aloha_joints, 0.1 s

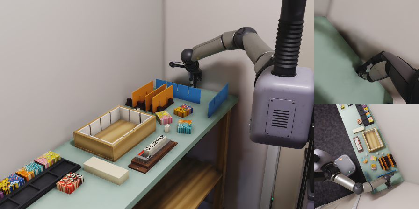R joints 124 64 19 67 81 66 -75, 436 -597 27, 0 1 -100, -20 -98 -1, 7, tips 13 26 105, 13 55 105, 5 36 57, -9 34 51. Torso joints 695. Base. Camera 86 1042 734, 28 -85 -44, -95 -31 -1
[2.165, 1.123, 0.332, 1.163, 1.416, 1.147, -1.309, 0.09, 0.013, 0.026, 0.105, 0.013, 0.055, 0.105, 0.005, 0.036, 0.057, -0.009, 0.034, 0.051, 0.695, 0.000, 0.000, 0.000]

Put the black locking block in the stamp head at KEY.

[2.349, 1.156, 0.291, 1.257, 1.358, 1.251, -1.339, 0.00, 0.013, 0.038, 0.102, 0.015, 0.044, 0.102, 0.005, 0.036, 0.054, -0.009, 0.034, 0.049, 0.695, 0.000, 0.000, 0.000]
